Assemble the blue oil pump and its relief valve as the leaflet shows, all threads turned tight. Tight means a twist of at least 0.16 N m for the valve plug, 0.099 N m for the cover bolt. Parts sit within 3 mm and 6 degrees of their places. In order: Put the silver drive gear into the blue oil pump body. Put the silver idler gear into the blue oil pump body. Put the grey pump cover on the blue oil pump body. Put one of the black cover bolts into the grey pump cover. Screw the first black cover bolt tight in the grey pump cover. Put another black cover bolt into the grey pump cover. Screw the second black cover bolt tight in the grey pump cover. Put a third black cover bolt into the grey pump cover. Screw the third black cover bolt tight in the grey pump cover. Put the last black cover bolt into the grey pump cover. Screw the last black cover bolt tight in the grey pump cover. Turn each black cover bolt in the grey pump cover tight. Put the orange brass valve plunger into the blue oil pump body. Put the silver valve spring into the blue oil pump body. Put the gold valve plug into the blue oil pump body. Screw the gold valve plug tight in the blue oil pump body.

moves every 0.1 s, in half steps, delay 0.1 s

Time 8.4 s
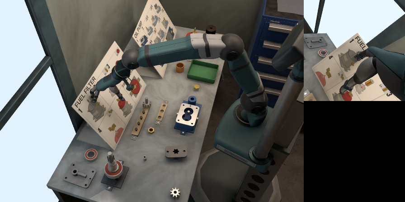C550 R453747457500600500400500499096t515488623i521606624m504606625e570685462

hold
R500494500
R500482500e500484500
R500466500e500466500
R500452500e500454500
R502448501e500454500
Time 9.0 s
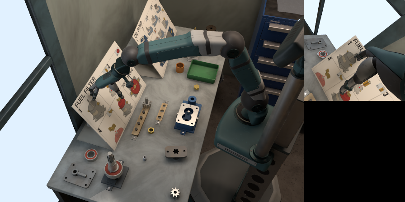C550 R453742457500600500400500499096t515488623i521606624m504606625e570681462

R500448500e500456500
R500452500e500456500
R500458500e500456500
R500458500e500456500
R502460501e500456500
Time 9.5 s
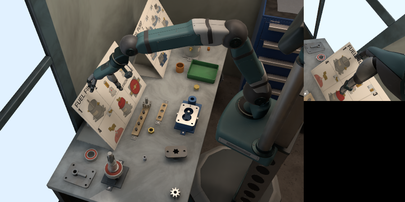C550 R453729457500600500400500499096t515488623i521606624m504606625e570668462

R502464501e500456500
R499476502e498464499
hold
hold
hold
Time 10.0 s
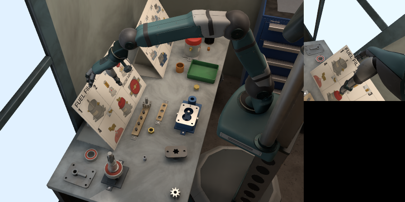C550 R453724457500600500400500499096t515488623i521606624m504606625e570661462

hold
hold
R500500500
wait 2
Re500492500
hold
Re498486499
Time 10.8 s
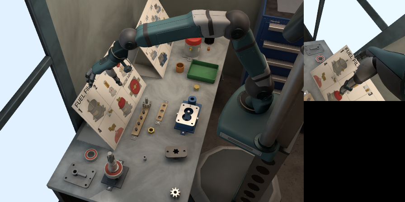C550 R453724457500600500400500499096t515488623i521606624m504606625e570660462

Re498484499
Re498480499
Re497482501
Re497480501
Re496478500
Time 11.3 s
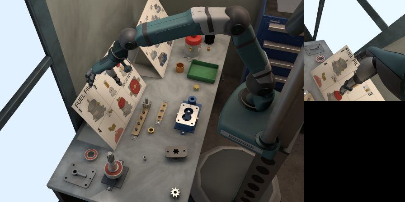C550 R453724457500600500400500499096t515488623i521606624m504606625e569655462

Re496476500
Re496474500
R500502500e494472499
Re493470501
Re491470500
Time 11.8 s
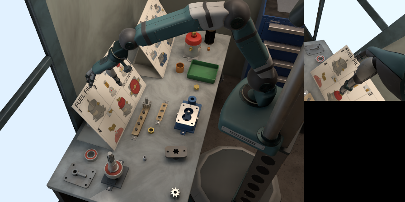C550 R453724457500600500400500499096t515488623i521606624m504606625e568650462

Re491468500
Re491468500
Re489466499
Re488466501
Re487464500
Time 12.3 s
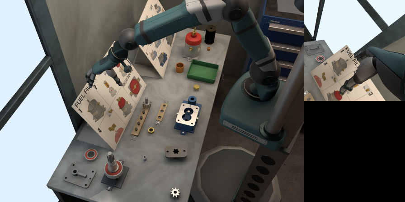C550 R453724457500600500400500499096t515488623i521606624m504606625e564640462

Re487464500
Re485464499
Re484466501
Re484466501
Re484466501
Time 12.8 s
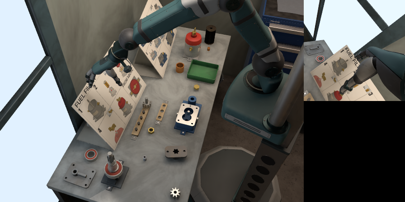C550 R453724457500600500400500499096t515488623i521606624m504606625e560631462

Re482468500
Re482468500
Re482470500
Re482470500
Re482472500
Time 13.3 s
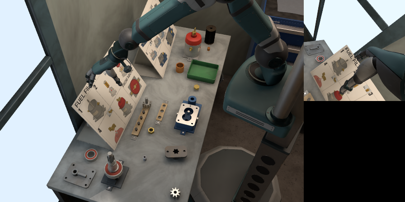C550 R453724457500600500400500499096t515488623i521606624m504606625e556623462

Re482472500
Re482472500
Re480472499
Re479474501
Re480474499
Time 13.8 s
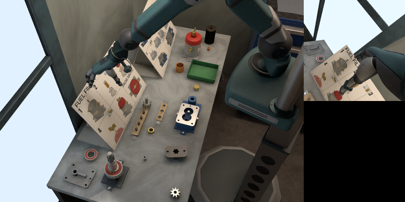C550 R453724457500600500400500499096t515488623i521606624m504606625e550616462

Re480476499
Re480476499
Re480476499
Re479476501
Re479478501
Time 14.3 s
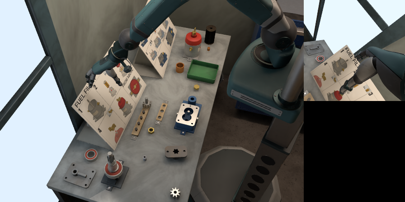C550 R453724457500600500400500499096t515488623i521606624m504606625e545610462

Re480478499
Re480480499
Re480480499
Re482480500
R502498501e482482500
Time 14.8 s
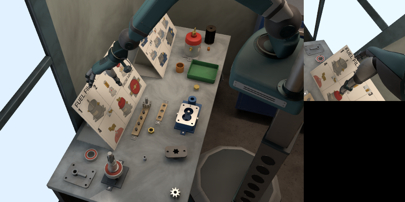C550 R453724457500600500400500499096t515488623i521606624m504606625e540605462

Re482484500
Re482484500
R500500500e484488501
Re487490500
Re489492499
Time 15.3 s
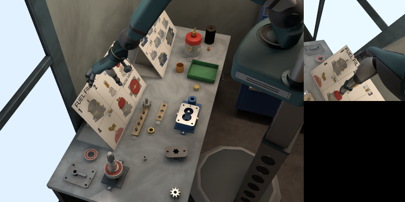C550 R453724457500600500400500499096t515488623i521606624m504606625e536602462

Re491490500
Re491492500
Re491492500
R500498500
Re496494500
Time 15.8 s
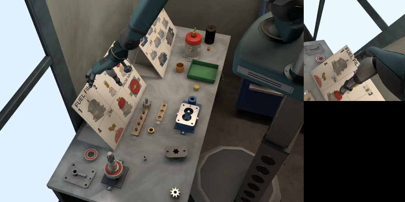C550 R453724457500600500400500499096t515488623i521606624m504606625e533600462

Re496494500
hold
Re496498500
hold
hold
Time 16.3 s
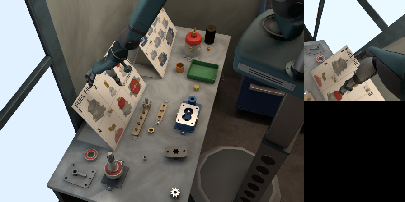C550 R453724457500600500400500499096t515488623i521606624m504606625e533599462

hold
hold
hold
Ri501500500
Rm501500500
Ri502500500m502500500
Rm502500500
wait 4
R514514512498504508500t500509501i500488501m500491500
